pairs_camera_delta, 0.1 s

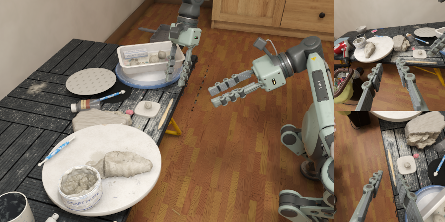R 28 -105 1005, -19 92 35, -77 -36 52, 37. L 133 -42 827, -88 40 26, -6 -62 78, 37. Camera 972, -1 -78 -63

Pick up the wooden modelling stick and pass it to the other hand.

R: position x=-21 y=+36 z=-5 rotation rx=-1.1 ry=-7.2 rz=-2.2 | L: position x=-1 y=+1 z=+0 rotation rx=+0.1 ry=-0.4 rz=-0.3
